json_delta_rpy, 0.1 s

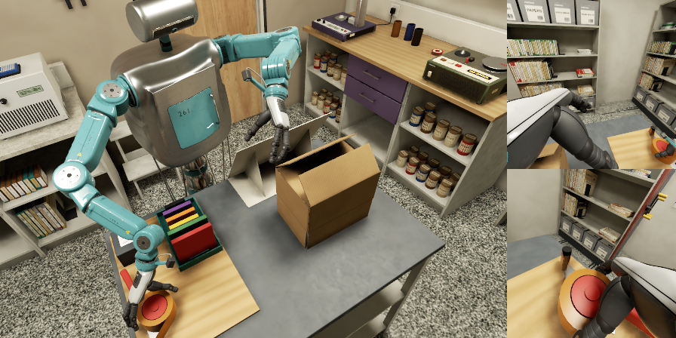R 528 -497 51, 34 9 -94, 2 -100 -9, 96, tips 15 -25 115, 21 119 116, 4 120 117. L 576 -79 434, -9 -65 -75, -99 14 0, 96, tips 15 12 123, 21 -104 125, 4 -106 125. Base. Camera 1054 -508 972, -56 46 -69, 69 72 -7

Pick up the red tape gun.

{"right": {"position": {"x": 0.1, "y": -0.3, "z": -0.7}}}
